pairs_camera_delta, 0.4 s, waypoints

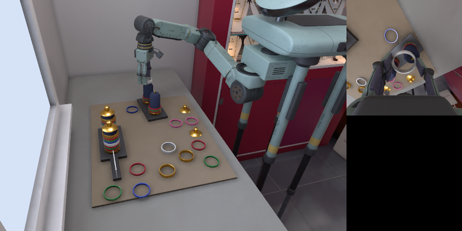R -132 -180 1175, -4 83 56, 32 -52 79, 58. Base. Camera 691, 4 -82 -56

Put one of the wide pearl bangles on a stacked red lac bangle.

position x=+7 y=-7 z=+22 rotation rx=+0.2 ry=+0.1 rz=-0.2 grip=-10 | base forward=-1 left=+1 turn_left=+0.0
